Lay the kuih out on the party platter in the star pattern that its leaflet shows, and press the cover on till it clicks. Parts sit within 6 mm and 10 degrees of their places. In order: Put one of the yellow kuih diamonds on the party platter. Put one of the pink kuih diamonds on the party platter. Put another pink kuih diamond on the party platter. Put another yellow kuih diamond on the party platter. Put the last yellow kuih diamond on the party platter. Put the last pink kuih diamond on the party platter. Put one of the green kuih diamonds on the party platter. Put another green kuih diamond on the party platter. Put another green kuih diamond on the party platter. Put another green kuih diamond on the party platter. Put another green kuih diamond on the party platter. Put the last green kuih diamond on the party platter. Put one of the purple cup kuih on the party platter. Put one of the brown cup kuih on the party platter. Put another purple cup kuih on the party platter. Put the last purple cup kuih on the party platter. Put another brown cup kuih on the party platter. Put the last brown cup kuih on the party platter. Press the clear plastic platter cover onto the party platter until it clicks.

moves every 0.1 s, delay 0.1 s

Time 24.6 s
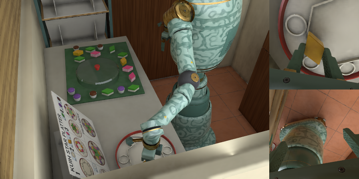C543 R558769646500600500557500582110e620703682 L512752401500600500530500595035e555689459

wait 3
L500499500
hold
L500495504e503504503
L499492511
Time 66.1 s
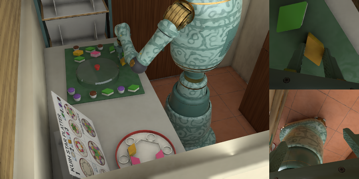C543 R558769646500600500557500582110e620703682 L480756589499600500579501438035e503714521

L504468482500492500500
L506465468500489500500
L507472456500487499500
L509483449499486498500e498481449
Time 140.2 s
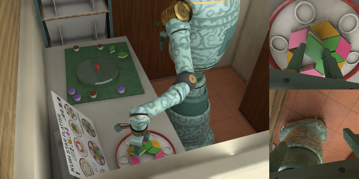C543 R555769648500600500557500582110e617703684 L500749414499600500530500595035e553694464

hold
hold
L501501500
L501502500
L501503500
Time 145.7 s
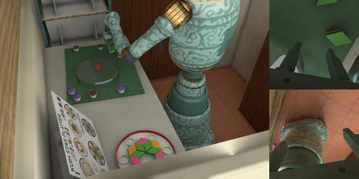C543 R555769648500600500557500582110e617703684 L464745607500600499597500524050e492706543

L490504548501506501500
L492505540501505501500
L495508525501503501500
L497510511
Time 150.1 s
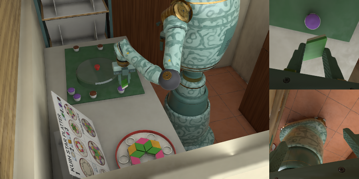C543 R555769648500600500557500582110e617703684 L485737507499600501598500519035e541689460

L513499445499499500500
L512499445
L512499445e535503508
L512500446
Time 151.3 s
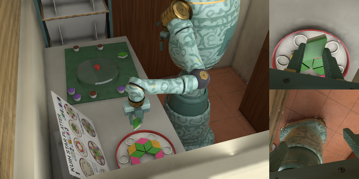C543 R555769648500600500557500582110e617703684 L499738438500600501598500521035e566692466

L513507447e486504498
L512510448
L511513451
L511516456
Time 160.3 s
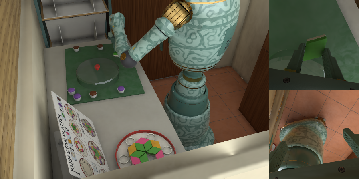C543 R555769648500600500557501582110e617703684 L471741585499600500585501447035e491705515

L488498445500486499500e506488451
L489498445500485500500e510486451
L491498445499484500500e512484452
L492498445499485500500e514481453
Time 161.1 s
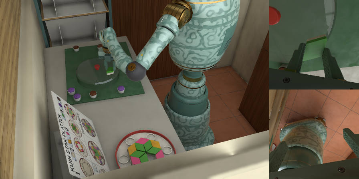C543 R555769648500600500557501582110e617703684 L463739538500600501599500489035e504689474

L502497445499484500500e531484470
L504497445499483500500e537494477
L506497445499483499500e540502483
L508497444499483499500
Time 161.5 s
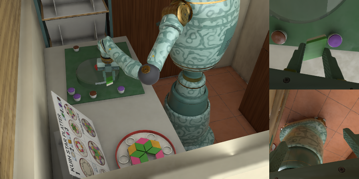C543 R555769648500600500557501582110e617703684 L464737511500600501599500516035e520686463

L511498444498483500500
L514498445498483500500
L516498446499483499500
L517499446500483499500e535505499
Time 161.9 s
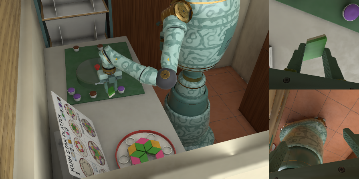C543 R555769648500600500557501582110e617703684 L469736488499600500591500540035e537687459

L519500447499484499500e533507502
L521501448499484500500
L523501449499484500500
L525502450500484499500
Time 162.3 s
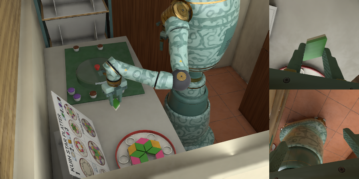C543 R555769648500600500557500582110e617703684 L477735465499600500579501561035e550688460

L527503451500484499500e523503505
L528504452499484500500e521504506
L529505453499485500500e518504506
L531505453500485499500e515503505
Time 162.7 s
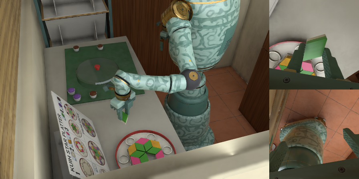C543 R555769648500600500557500582110e617703684 L487736446499600500565501576035e559689462

L533507455500485499500e513503505
L534509456500486499500e511503505
L535510457499486500500e508504505
L536512459499487500500e506504504
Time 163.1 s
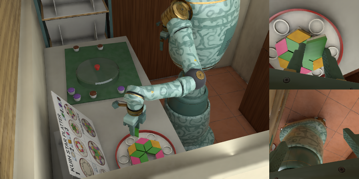C543 R555769648500600500557500582110e617703684 L502739424499600500545500589035e563690463

L534516463500488500500e502505503
L531519468500489499500e498505503
L522521480500492499500
L512521491
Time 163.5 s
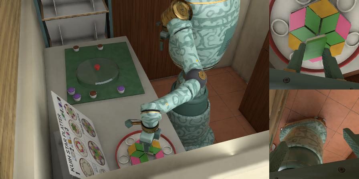C543 R555769648500600500557500582110e617703684 L513745411499600500532500595035e563691464

L505514498
L501506501500499500500
hold
hold
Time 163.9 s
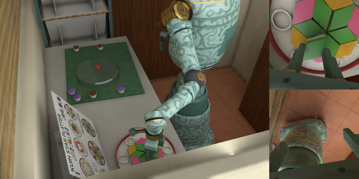C543 R555769648500600500557500582110e617703684 L515749409499600500530500595035e562692465

hold
hold
L501500501
L501500501
hold
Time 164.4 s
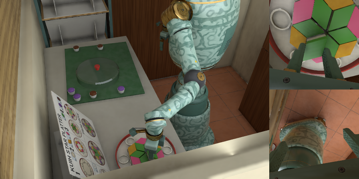C543 R555769648500600500557500582110e617703684 L515749410499600500530500595035e562693465

hold
L500502501
L500503501
L500503500
L500502500
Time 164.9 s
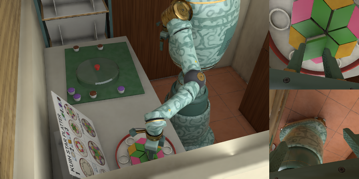C543 R555769648500600500557500582110e617703684 L515751410499600500530500595035e562693465

hold
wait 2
L500500500
L500501499
L500503499
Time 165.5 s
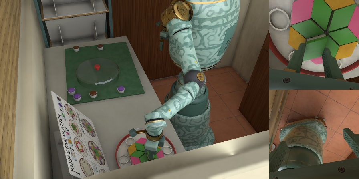C543 R555769648500600500557500582110e617703684 L515751410499600500530500595035e562693465

L500504500
L501505500
L502507500
L501508500
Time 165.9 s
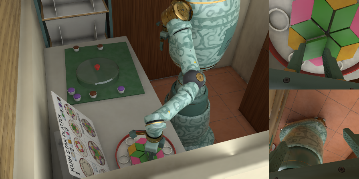C543 R555769648500600500557500582110e617703684 L515754410499600500530500595035e561694466

L501507499
L501504499
L500503500
L500502500
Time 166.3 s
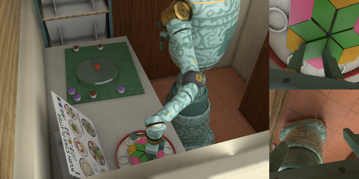C543 R555769648500600500557500582110e617703684 L515756409499600500530500595035e561695466

hold
hold
L500500500500500500514
L500500500500500500503
L499497502
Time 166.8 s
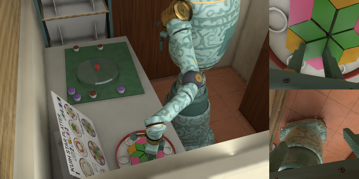C543 R555769648500600500557500582110e617703684 L515756409499600500530500595049e561695466

L498492507
L495489518
L489489532
L485491544500500500518
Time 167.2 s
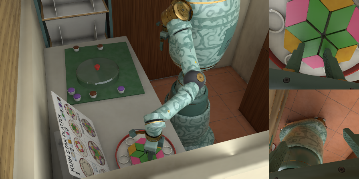C543 R555769648500600500557500582110e617703684 L513752417499600500530500595038e565696468

L483492550e515507511
L482492552e511507510
L482492553e508503506
L482492553e505500503
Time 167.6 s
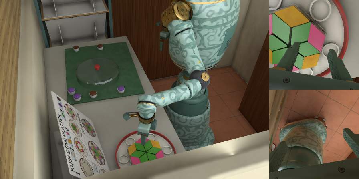C543 R555769648500600500557500582110e617703684 L506749436499600499530501595056e571698472

L483493553e502499500
L482493553e498498497
L482493553e493498495
L482493553e488498493
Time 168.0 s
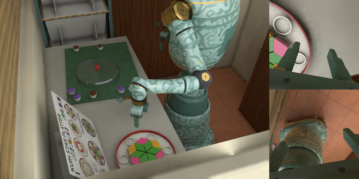C543 R555769648500600500557500582110e617703684 L498746462499600499530501595056e571697471

L482494552e483499492
L482495553e478498490
L482495553e472499490
L482496553e466500491
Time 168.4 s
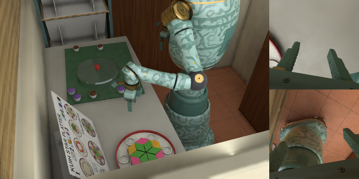C543 R555769648500600500557500582110e617703684 L492744482499600499530501595056e562697468

L481497553e459500492
L481499553e454500495
L482501554e450501499
L483503551e450503504
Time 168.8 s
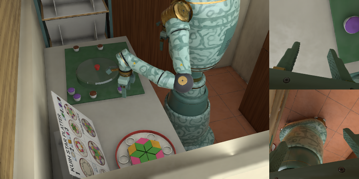C543 R555769648500600500557500582110e617703684 L484743508499600499530501595056e542697466

L484505545e455505509
L488508534e469507512
L494511519e488510511
L498510508e499509508
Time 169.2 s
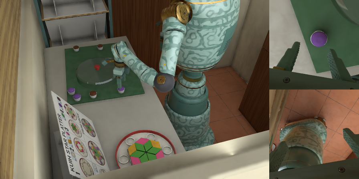C543 R555769648500600500557500582110e617703684 L479746522499600499530501595056e529700470

Le502505504
hold
hold
hold
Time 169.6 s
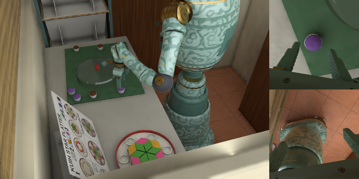C543 R555769648500600500557500582110e617703684 L479748523499600500530501595056e529701471

hold
L500499499
hold
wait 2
L500507499
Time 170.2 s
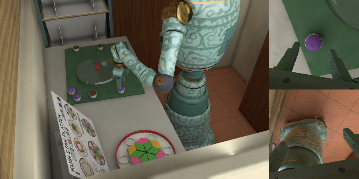C543 R555769648500600500557500582110e617703684 L479748522499600500530501595056e530701471

L500515499
L500519499
L500518500
L500514500e507509508
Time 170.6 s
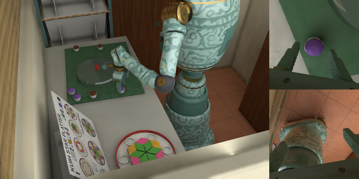C543 R555769648500600500557500582110e617703684 L478756522499600500530501595056e533705473

L500510500e506507507
L501505500e503504504
hold
hold
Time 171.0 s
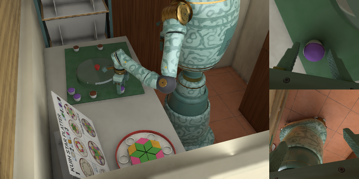C543 R555769648500600500557500582110e617703684 L478758522499600500530501595056e534707475

hold
L500500500500500500480
hold
hold
hold
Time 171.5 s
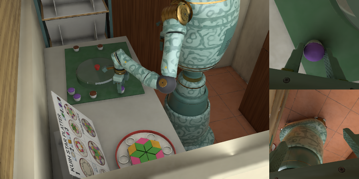C543 R555769648500600500557500582110e617703684 L478758522499600500530501595039e534707475

L500499499
L500495496500500500496
L501490490
L502489476
L503490462500499500500e519487486
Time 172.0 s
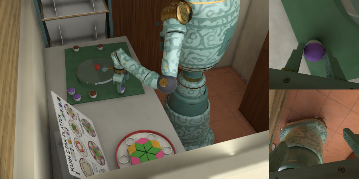C543 R555769648500600500557500582110e617703684 L479755517499600500530500595039e536703472

L503491453e525488487
L503492449499499500500e525489489
L503492448499498500500e523490492
L503492448e521490494
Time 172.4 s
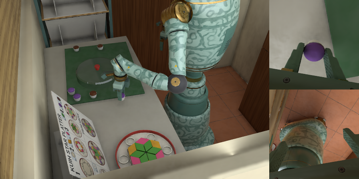C543 R555769648500600500557500582110e617703684 L480751496499600500528500596039e547699467

L504493447e518491495
L503494447499498500500e514493496
L503494448e510494497
L503494448499498499500e507495497
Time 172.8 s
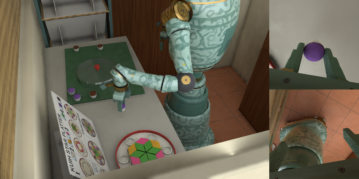C543 R555769648500600500557500582110e617703684 L481748471499600500526500597039e554695465

L504495447
L504496447500498500500
L503496448
L503497448499498500500
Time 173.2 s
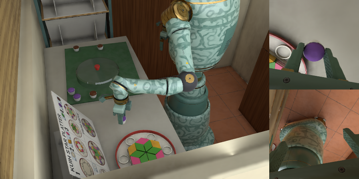C543 R555769648500600500557500582110e617703684 L482746451500600501524499597039e554693463

L503498447e490498498
L503499447499499500500
L504501448499499500500
L503503449499498500500
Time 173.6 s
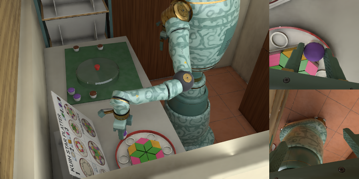C543 R555769648500600500557500582110e617703684 L483746428500600501522499598039e548691461

L503505454
L502508461
L501511476
L501511489
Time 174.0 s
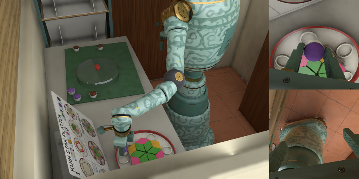C543 R555769648500600500557500582110e617703684 L484750411500600501520499598039e538688460

L500507497
hold
hold
hold
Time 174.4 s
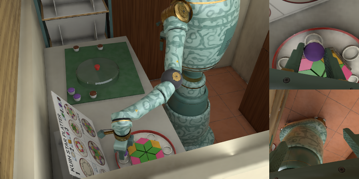C543 R555769648500600500557500582110e617703684 L484751411500600500521500598039e537688460

L501503500
L502505499
L501508499
L500511500
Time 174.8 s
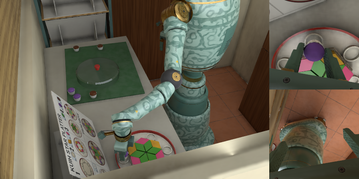C543 R555769648500600500557500582110e617703684 L484753411500600500520500598039e536688460

L500512500
L500511500
L500509500
L501506500
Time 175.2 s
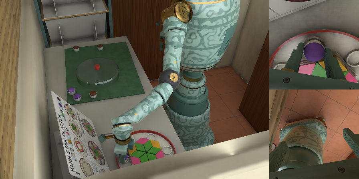C543 R555769648500600500557500582110e617703684 L484758411500600500521500598039e534690461

L500502500
hold
L500500500
hold
L500500500500500500514
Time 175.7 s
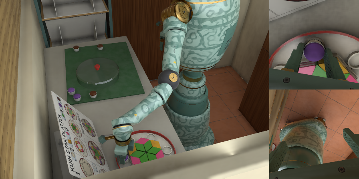C543 R555769648500600500557500582110e617703684 L484759411500600500521500598039e534690462

L500500500500500500508
L500498500
L501490500
L500482502
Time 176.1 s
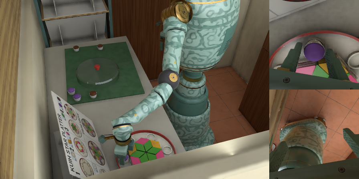C543 R555769648500600500557500582110e617703684 L484756411500600500520500598047e535690461

L497482509
L493486519500500500508
L486489532
L481490544
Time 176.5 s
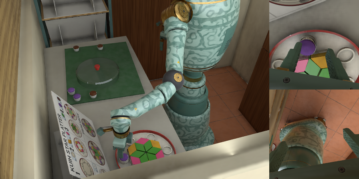C543 R555769648500600500557500582110e617703684 L480750421500600499521501598055e540691461

L479491549e506508505
L479491551e501507504
L478492551
L478492551
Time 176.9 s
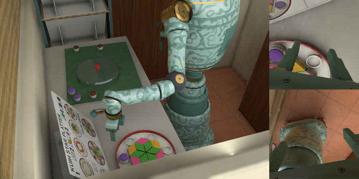C543 R555769648500600500557500582110e617703684 L471747443500600499520501598055e542693463

L478492552
L478492552
L478493552e481498501
L478493552
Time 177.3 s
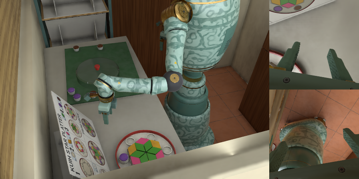C543 R555769648500600500557500582110e617703684 L463744462500600499520501598055e536692462

L478494552
L478495552
L477496552
L477497552e464493508
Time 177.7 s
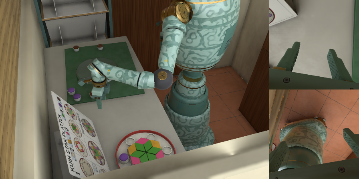C543 R555769648500600500557500582110e617703684 L454742485500600499520501598055e523688463

L478499553e463495512
L478501552e462495515
L480504547e466499518
L482506540e473505520
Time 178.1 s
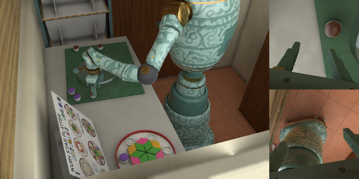C543 R555769648500600500557500582110e617703684 L445743506500600499520501598055e508686470

L488509526
L495512512
L499508504
L499502501
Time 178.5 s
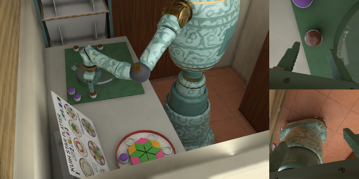C543 R555769648500600500557500582110e617703684 L442747513500600499520501598055e504690475

hold
hold
L497508498
L494516497
L495520498
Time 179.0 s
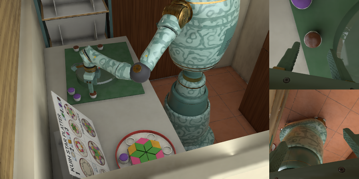C543 R555769648500600500557500582110e617703684 L441749513500600500520500598055e504692476

L498520500
L500516500
L501511500
L500505500
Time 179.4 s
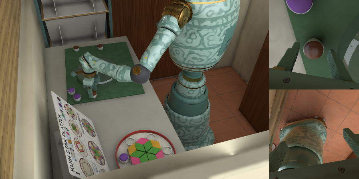C543 R555769648500600500557500582110e617703684 L440757513500600500520500598055e504695479

L500502500
hold
hold
L501499500500500500480
